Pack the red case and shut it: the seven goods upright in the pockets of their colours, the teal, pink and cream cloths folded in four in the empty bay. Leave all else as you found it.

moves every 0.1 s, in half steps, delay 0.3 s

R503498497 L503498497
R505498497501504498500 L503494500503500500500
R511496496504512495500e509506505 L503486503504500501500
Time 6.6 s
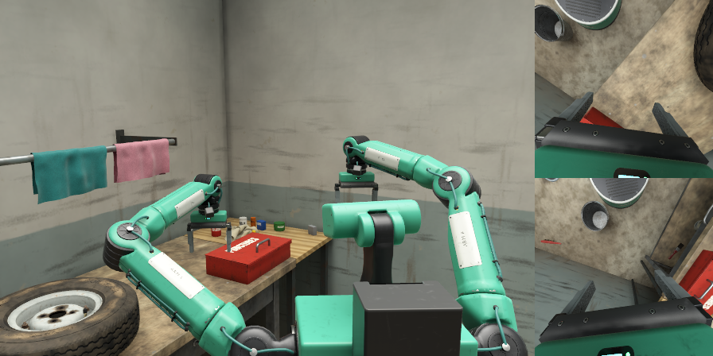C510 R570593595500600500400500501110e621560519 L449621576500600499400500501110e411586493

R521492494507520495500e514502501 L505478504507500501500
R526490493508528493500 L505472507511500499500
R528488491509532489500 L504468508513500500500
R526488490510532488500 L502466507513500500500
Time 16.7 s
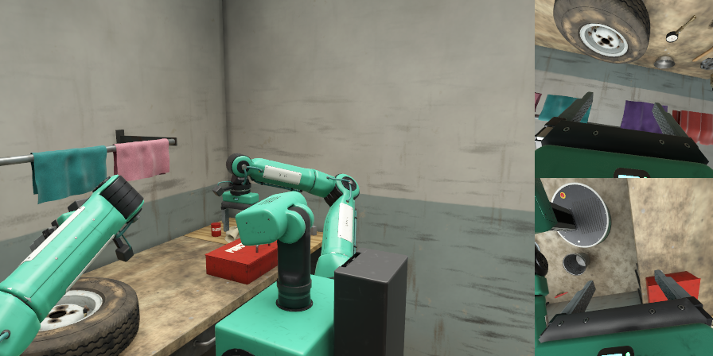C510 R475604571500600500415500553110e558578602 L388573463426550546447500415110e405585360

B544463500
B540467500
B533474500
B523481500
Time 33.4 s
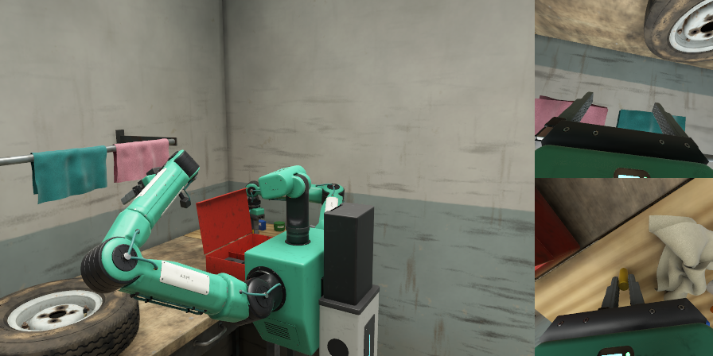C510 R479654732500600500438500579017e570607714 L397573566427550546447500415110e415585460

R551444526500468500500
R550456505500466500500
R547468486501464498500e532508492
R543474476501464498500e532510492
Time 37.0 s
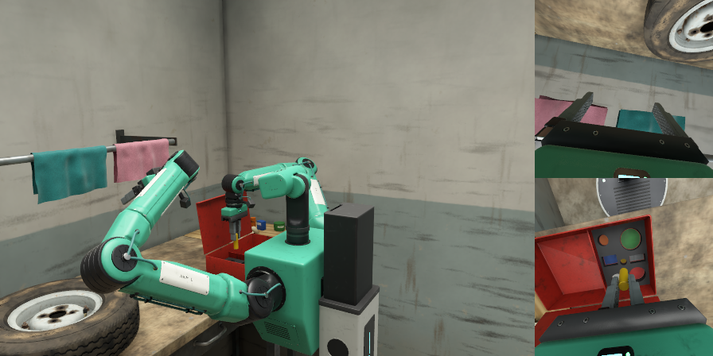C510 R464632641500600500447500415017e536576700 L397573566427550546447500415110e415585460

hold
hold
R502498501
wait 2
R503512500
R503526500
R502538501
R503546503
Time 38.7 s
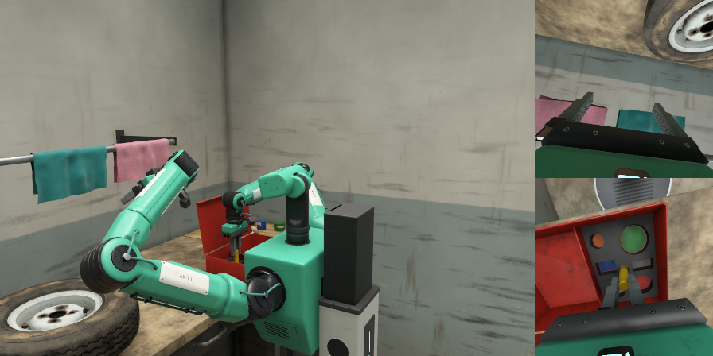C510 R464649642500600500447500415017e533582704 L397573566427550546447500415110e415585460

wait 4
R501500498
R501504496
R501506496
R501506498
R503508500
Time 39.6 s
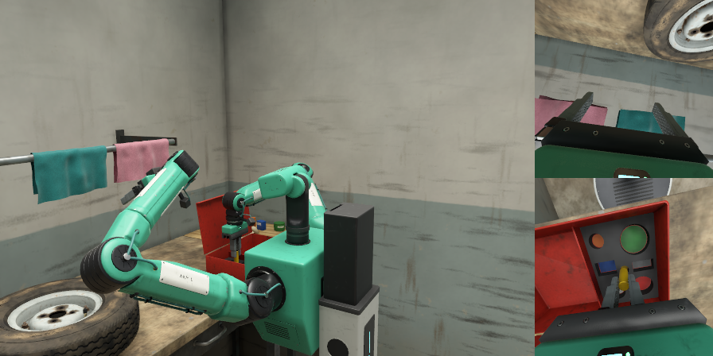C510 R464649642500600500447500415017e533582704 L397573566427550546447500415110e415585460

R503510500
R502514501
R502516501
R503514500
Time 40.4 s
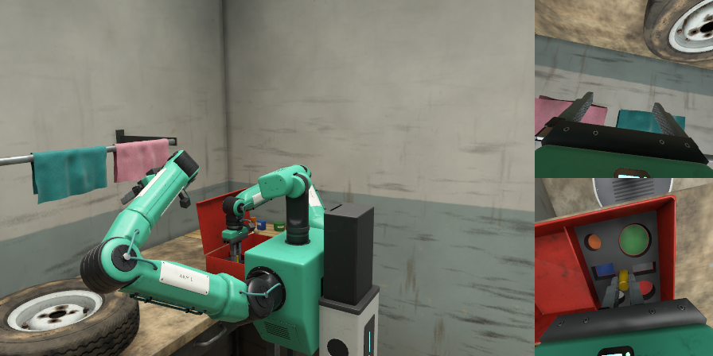C510 R464654641500600499447500415017e531584705 L397573566427550546447500415110e415585460

hold
hold
R503502500500500500511
hold
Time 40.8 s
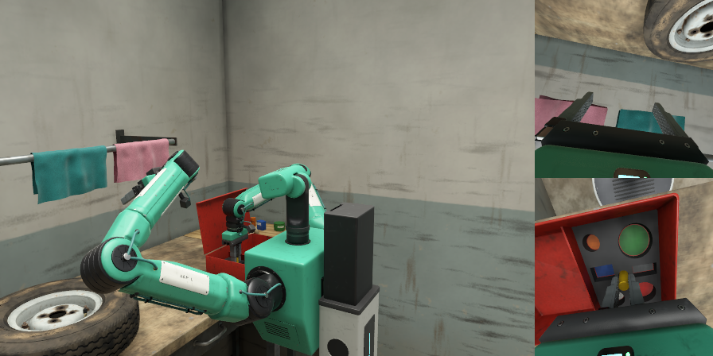C510 R464655641500600500447500415017e530583704 L397573566427550546447500415110e415585460

hold
hold
hold
hold
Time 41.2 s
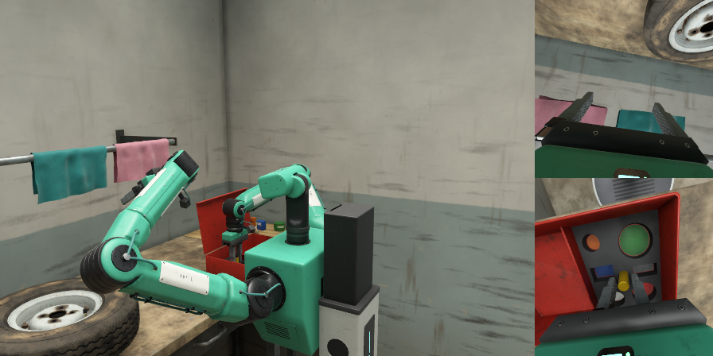C510 R464656641500600500447500416028e530583704 L397573566427550546447500415110e415585460

R502480501
R502458501
R503440500
R508430506500500500504e523482490
R520436529500502500500e546492501
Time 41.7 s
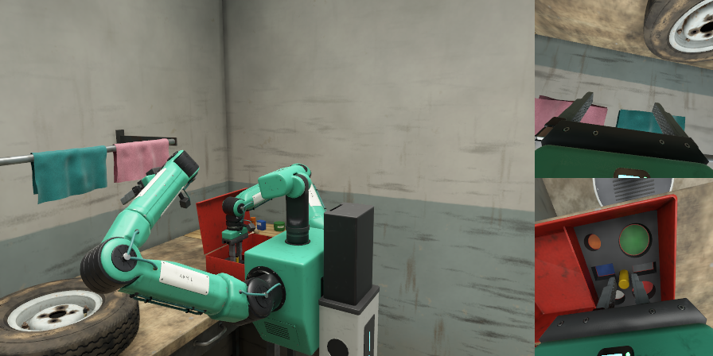C510 R464653641500600500447500415028e531583704 L397573566427550546447500415110e415585460

R536450554e564512516
R549472573500504500500e578530524
R556486581500506500504e585542525
R556492584e584550524
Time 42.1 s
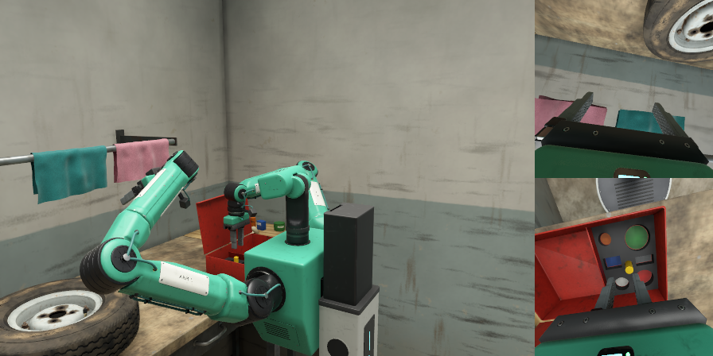C510 R467639646500600500446500416032e538580703 L397573566427550546447500415110e415585460

R554492582501504498500e579552520
R554494582501506498500e576552515
R554494582501506498504e572552509
R553492584501504498500e566554507
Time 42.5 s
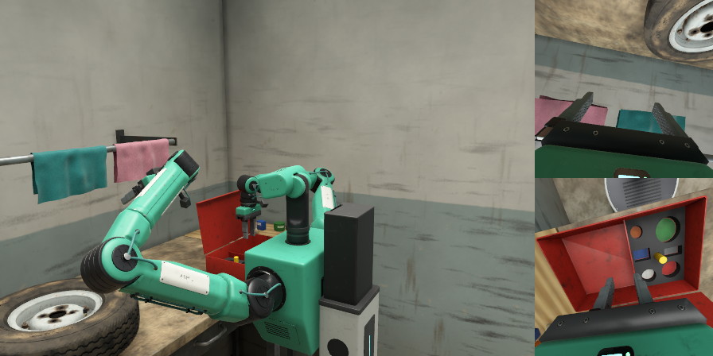C510 R477636661499600500444499417036e557589709 L397573566427550546447500415110e415585460

R552494585501504498500e559554504
R548496590501506498500e553552501
R542496591503506500503e545544498
R540498591503506500500
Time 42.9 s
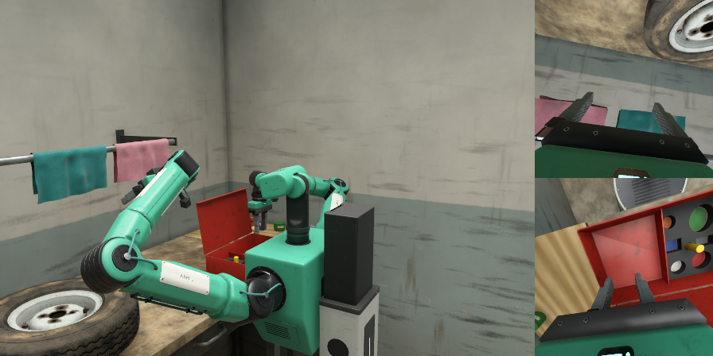C510 R489635682500600499440499420040e573601712 L398573566427550546447500415110e415585460

R538498590
R537498591500504500500
R536498593500506500503
R534500594503508500500
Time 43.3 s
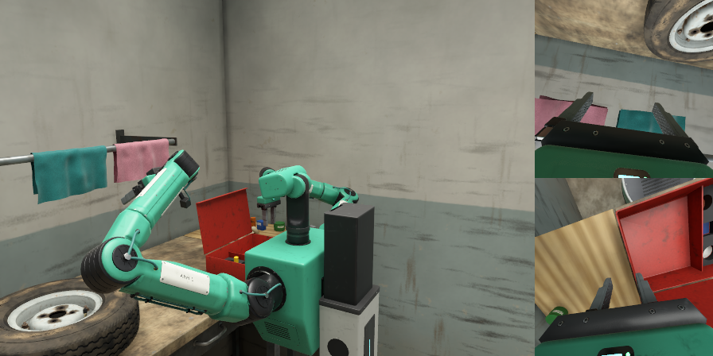C510 R497635700500600500437500422043e584612712 L398573566427550546447500415110e415585460

R527500594503506500500
R510500596501506498500e490490502
R492500596e478474505
R477500595503504500500e461468510
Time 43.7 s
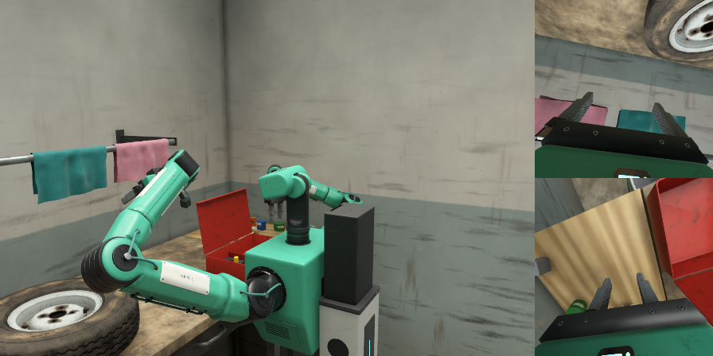C510 R505635720500600499434499425046e589619711 L398573566427550546447500415110e415585460

R467502595503506500500e450464511
R463502594
R464500592503504500500
R464502592504504501500
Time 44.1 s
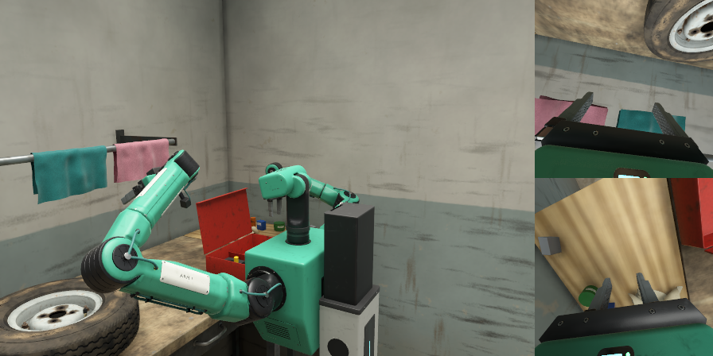C510 R504635741500600499431499427046e585616712 L398573566427550546447500415110e415585460

R464502589504504501500
R472500567503504500500
R480500541
R486498530
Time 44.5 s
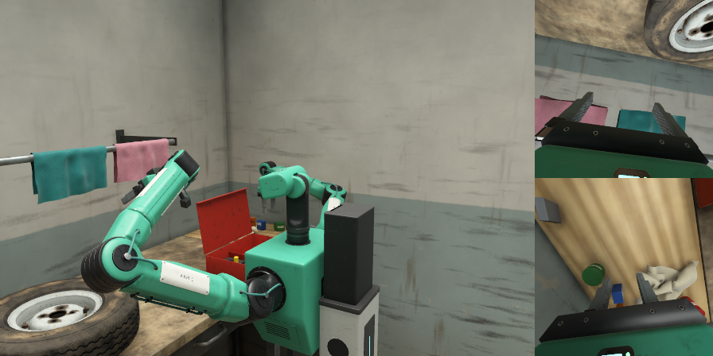C510 R496636764500600499429499430046e572609714 L398573566427550546447500415110e415585460

R487496528503502500500e462502505
R487496523e463530511
R492500514e470554515
R501502506e484540510
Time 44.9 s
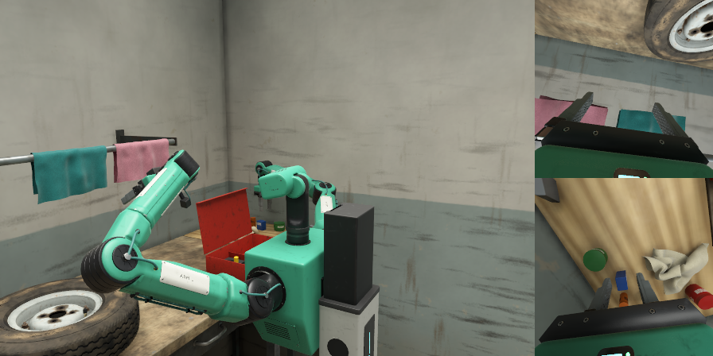C510 R492637774500600499428500431046e561606716 L398573566427550546447500415110e415585460

Re491516505
hold
hold
hold
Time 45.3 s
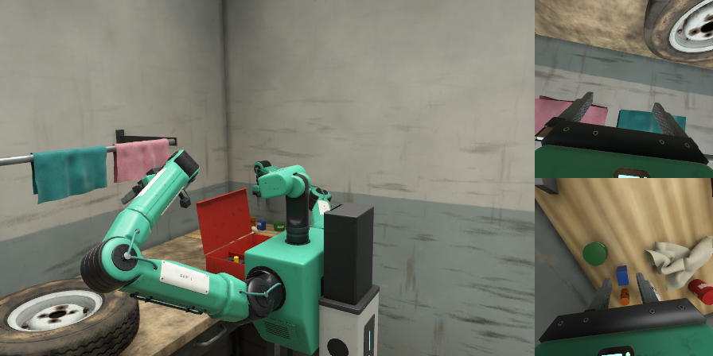C510 R490637777501600499427500431046e555613718 L397573566427550546447500415110e415585460

hold
R500496497
R499496494
hold
hold
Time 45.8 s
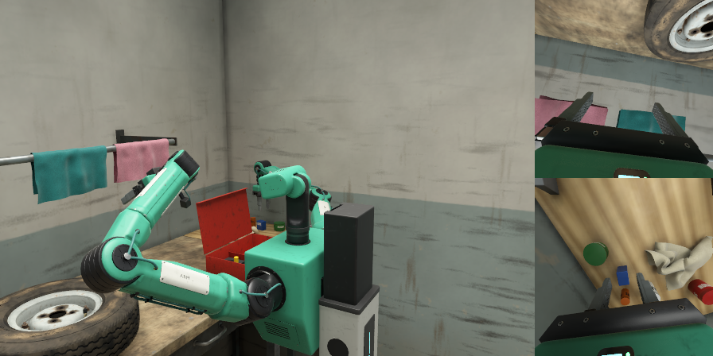C510 R491637777501600500427500431046e555614718 L398573566427550546447500415110e415585460

hold
R498512506506502505500
R493528515511502512500
R488542524517502517500
R487550528521502519497
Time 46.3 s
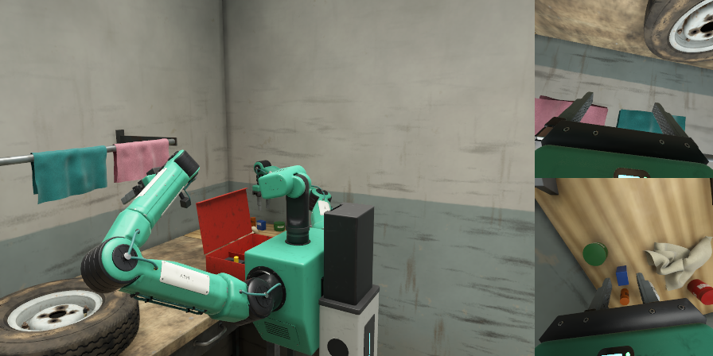C510 R490637777500600500427500431046e555614718 L398573566427550546447500415110e415585460

R490552522516502515500
R492546514509502508500
R492544509505500504500
R495542506
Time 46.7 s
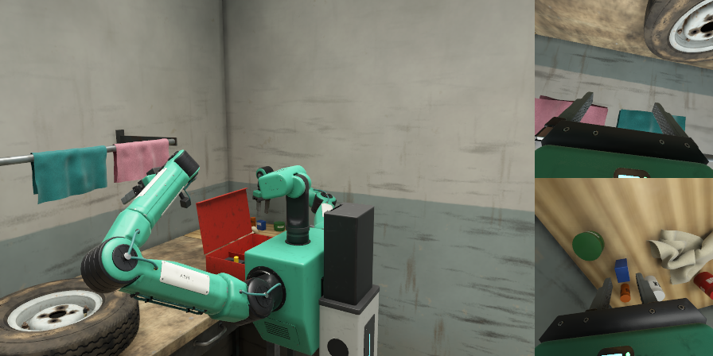C510 R488644781491599510426500432044e562619719 L398573566427550546447500415110e415585460

R497530503
R500520500
R498508499
R500500497
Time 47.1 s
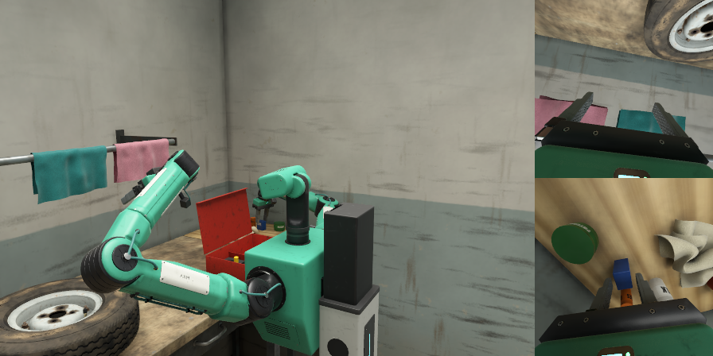C510 R486656785486598516426500433043e565623719 L398573566427550546447500415110e415585460

hold
hold
R501496498500500500497
hold
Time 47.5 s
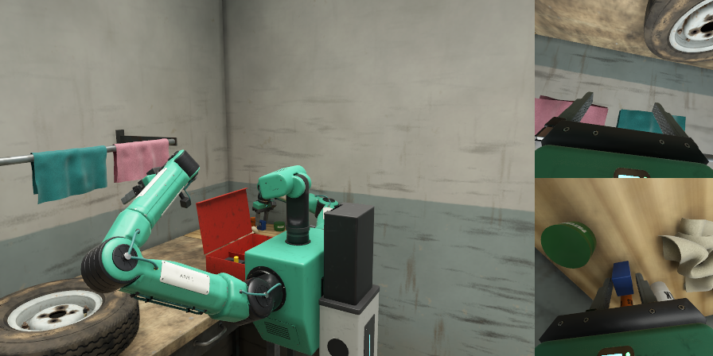C510 R486659786486598516426500433043e565624719 L398573566427550546447500415110e415585460

R500498497500500500497
hold
R501498496500500500497
hold
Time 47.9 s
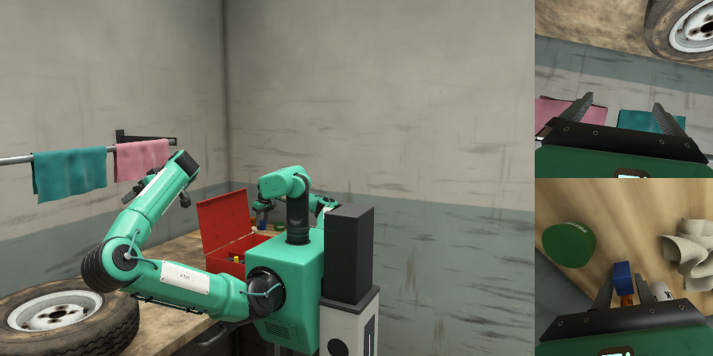C510 R486659786486598516426500433040e564624719 L398573566427550546447500415110e415585460

R501496498500500500497
hold
R500496497500500500497
hold
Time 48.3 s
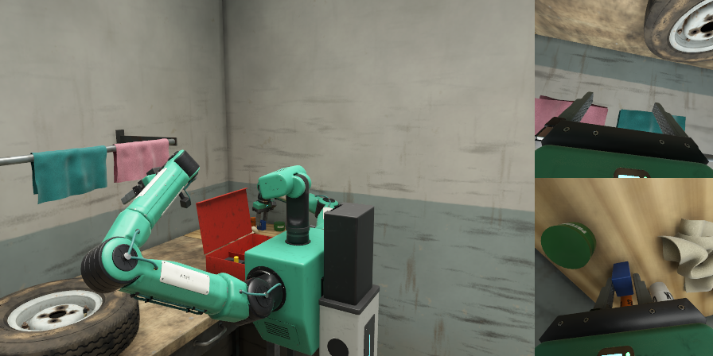C510 R486660785486598515426500433031e565624719 L398573566427550546447500415110e415585460

R501498498500500500497
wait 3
R501480496
R502462494500502500500
R503444493
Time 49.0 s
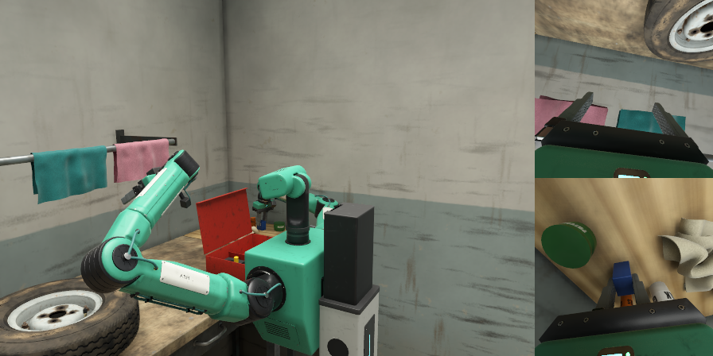C510 R486659785486598515426500433029e564624719 L398573566427550546447500415110e415585460

R507434488500504500500
R516436467501512498500e515478494
R525444443503518500500
R535458425502522501500
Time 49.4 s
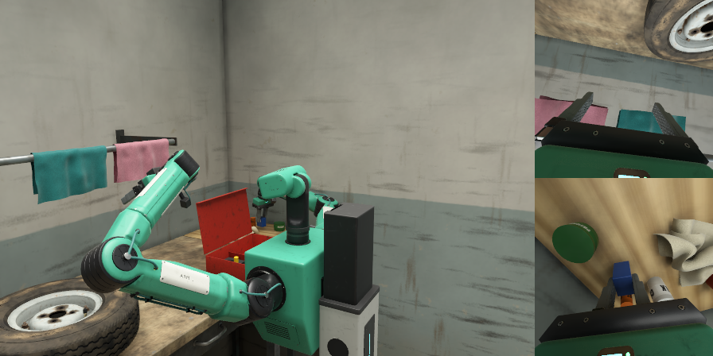C510 R486653785486598515425499434029e564622719 L398573566427550546447500415110e415585460

R541472415499526502500
R542476410498528499500
R541476407498528499500
R541476407500526500500
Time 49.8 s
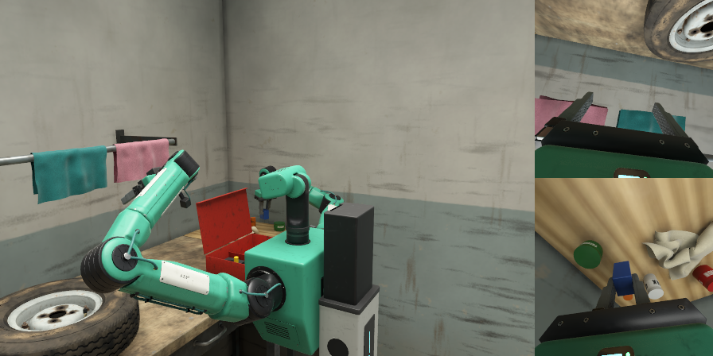C510 R491641774488598518418500443029e572620717 L398573566427550546447500415110e415585460

R541476407499526502500
R537478406497528500500
R530482406498528499500
R518488411498526499500e516498493
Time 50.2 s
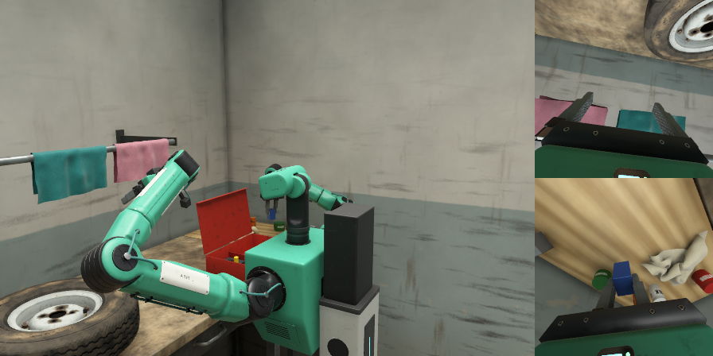C510 R500636755492598521408500462029e583624714 L398573566427550546447500415110e415585460

R506492420497524500500e511484493
R498494419497526500500e505470494
R492496408498530499500e498462496
R489496399500532500500e488460498
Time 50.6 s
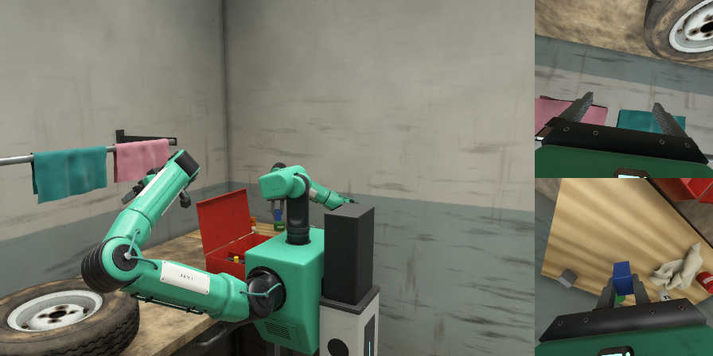C510 R507633735496598522402500481029e590625712 L398573566427550546447500415110e415585460

R486498396500532500500e482460501
R482498398497530500500e473454501
R474498402497528500500
R464500404500524500500
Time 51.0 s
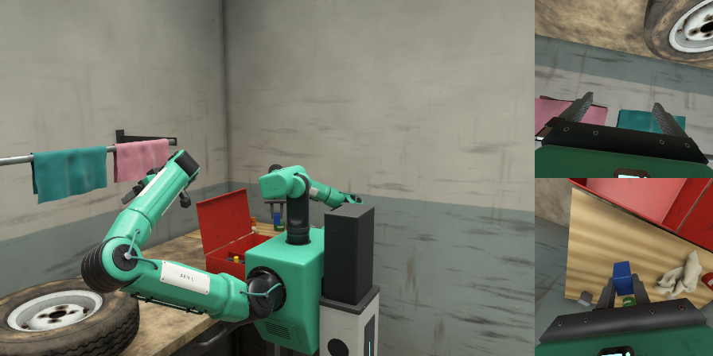C510 R506632716501598522400500503029e590618711 L398573566427550546447500415110e415585460

R455500410500520500500
R448500412497518500500
R445500412497516500500e424428492
R445500412499516502500e419426486
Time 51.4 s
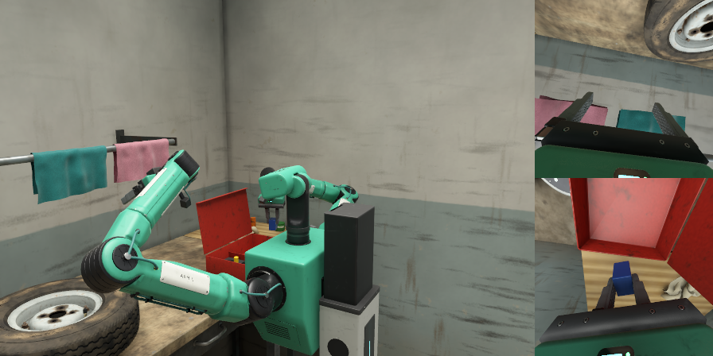C510 R501633695505598521403500524029e582607711 L398573566427550546447500415110e415585460

R445500412499516502500e414430482
R444502411499514502500e411434477
R442502412499514502500e409438470
R445506415499516502500e408448467
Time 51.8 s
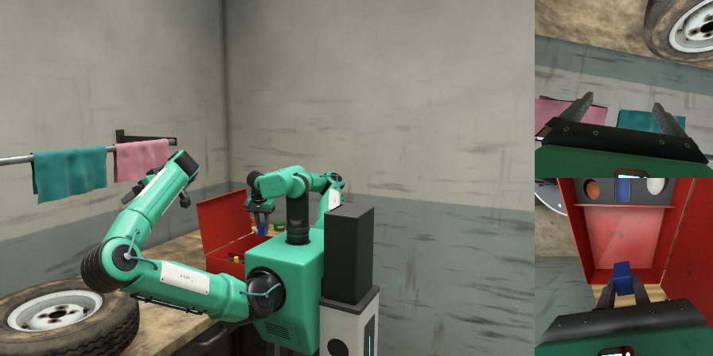C510 R489633676508598520407500537029e566592709 L397573566427550546447500415110e415585460

R450516421497516500500e413458468
R459528436497512500500
R476542463
R493552484
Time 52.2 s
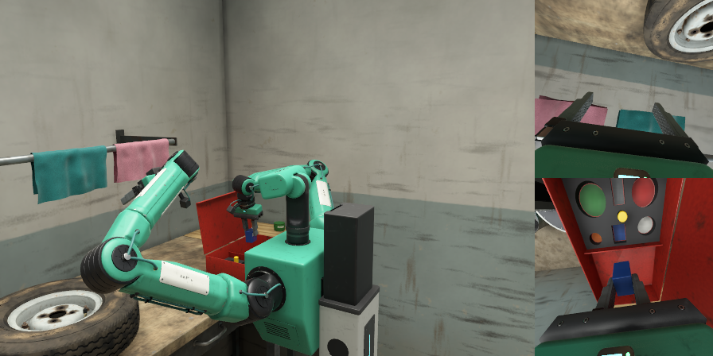C510 R479633660510597520412500547029e546578703 L397573566427550546447500415110e415585460

R499554494
R501548498e485514509
R501536498499500502500
R501522498
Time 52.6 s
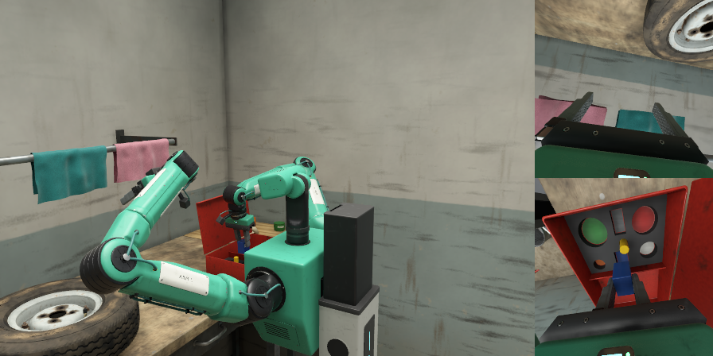C510 R472643649512598519415500553029e534576700 L397573566427550546447500415110e415585460

hold
R502502501
hold
hold
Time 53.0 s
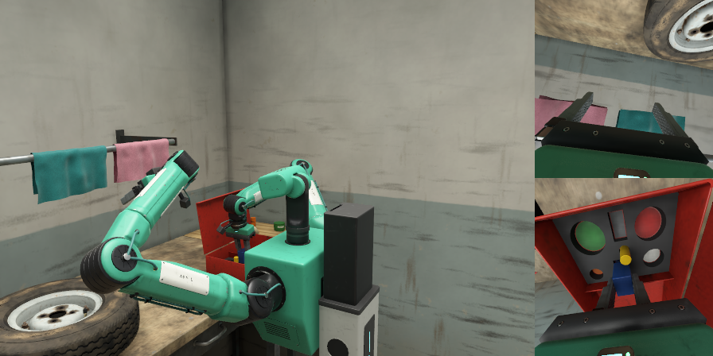C510 R472651648511598518415500553029e532578701 L397573566427550546447500415110e415585460

hold
hold
hold
R504498501
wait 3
R504502501
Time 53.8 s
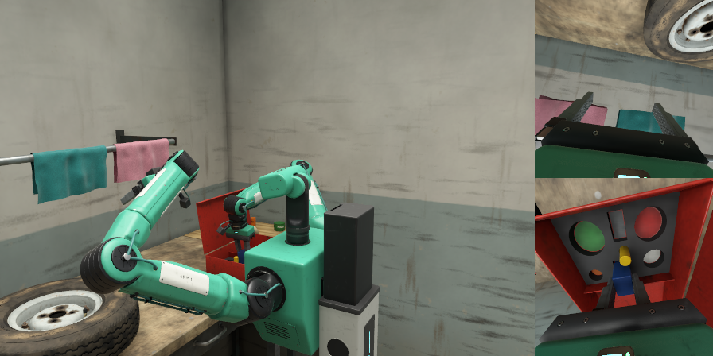C510 R472651649511598518415500553029e532578701 L397573566427550546447500415110e415585460

R506504502
hold
R503502500
R503504500
R503506500
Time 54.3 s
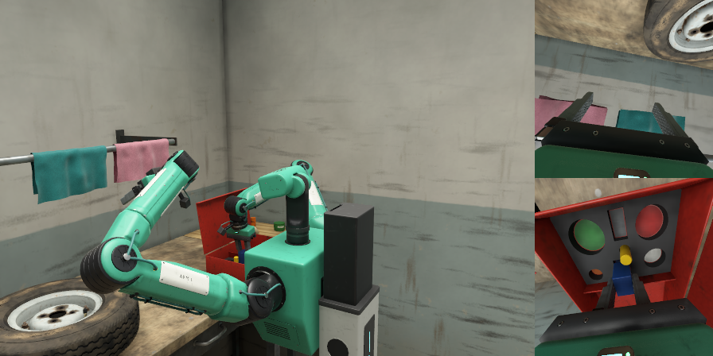C510 R472652649511598518415500553029e533579702 L397573566427550546447500415110e415585460

R503510500
R503512500
R503514500
R503516500
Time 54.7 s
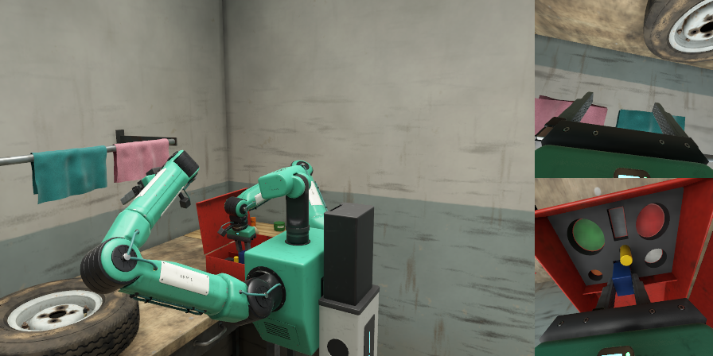C510 R473653649511598518415500553029e532579702 L397573566427550546447500415110e415585460

R503514500
R502512501
R502508501
R503504500
